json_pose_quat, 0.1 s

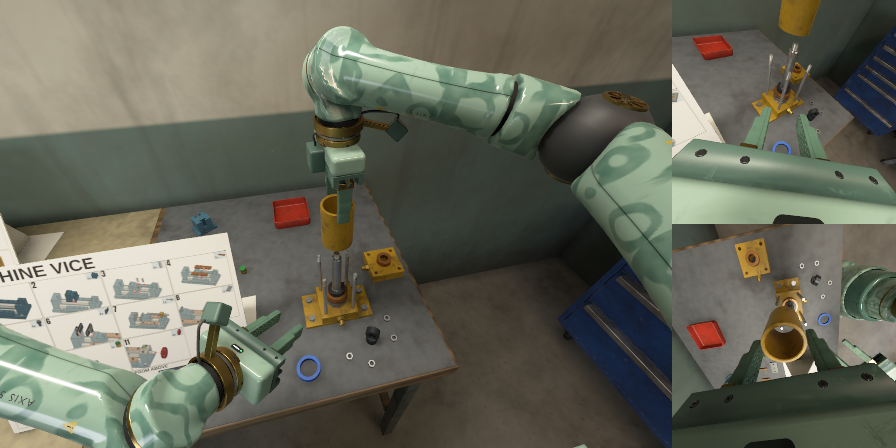R 499 -104 306, 0 0 -100, -100 -6 0, 60. L 366 15 174, 62 -62 -49, -70 -71 0, 36. Base. Head -13 44. Camera 127 -18 620, 71 -16 -69, -22 -98 0
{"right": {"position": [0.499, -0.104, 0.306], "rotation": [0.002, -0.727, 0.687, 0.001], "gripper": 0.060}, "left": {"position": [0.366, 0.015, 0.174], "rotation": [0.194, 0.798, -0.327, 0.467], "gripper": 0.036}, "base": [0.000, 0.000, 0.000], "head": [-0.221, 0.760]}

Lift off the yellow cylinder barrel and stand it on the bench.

{"right": {"position": [0.535, -0.116, 0.288], "rotation": [0.001, -0.753, 0.658, 0.002], "gripper": 0.050}}
